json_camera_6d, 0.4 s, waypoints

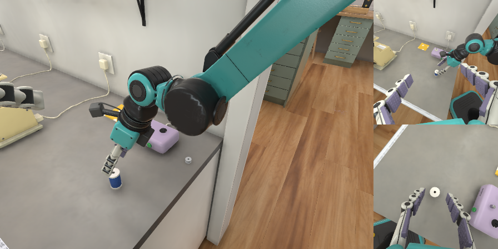R -183 91 558, -46 63 62, 28 -56 78, 58. L -250 -22 291, 18 1 98, 98 -13 -18, 116. Camera 1246, 3 -81 -59
{"right": {"position": [-0.183, 0.091, 0.558], "rotation": [-0.842, -0.534, -0.080, 0.281, -0.561, 0.779], "gripper": 0.058}, "left": {"position": [-0.250, -0.022, 0.291], "rotation": [-0.127, -0.991, 0.029, 0.976, -0.131, -0.177], "gripper": 0.116}}

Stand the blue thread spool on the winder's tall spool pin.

{"right": {"position": [-0.198, 0.137, 0.596], "rotation": [-0.842, -0.533, -0.080, 0.281, -0.561, 0.779], "gripper": 0.058}, "left": {"position": [-0.250, -0.022, 0.291], "rotation": [-0.127, -0.992, 0.028, 0.976, -0.130, -0.176], "gripper": 0.116}}
